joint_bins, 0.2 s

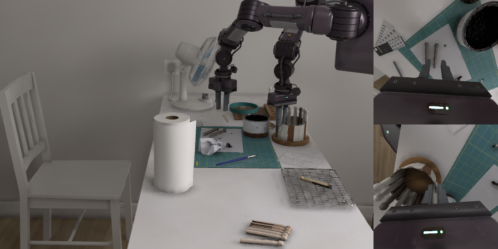R joints 96 -5 -123 99 -56 0 37, 342 57 86, 0 0 -100, 41 91 1, 12. L joints 93 12 -121 62 -63 16 51, 584 109 116, 0 0 -100, -100 6 0, 26. Torso joints 759. Base. Camera -503 1811 687, 57 -76 -31, -80 -60 0

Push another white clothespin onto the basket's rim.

122 126 124 122 131 125 125 0 128 128 128 128 128 128 128 61 128 128 128 128
